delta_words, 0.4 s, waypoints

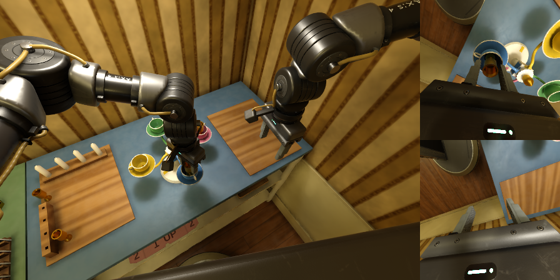R 174 452 319, 0 100 0, -39 0 92, 70. L -70 563 314, 0 100 0, -78 0 63, 40. Base. Camera 1532, 0 80 60, 100 0 0

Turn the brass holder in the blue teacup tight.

R right 0 L right 0 ccw 17 B500500500
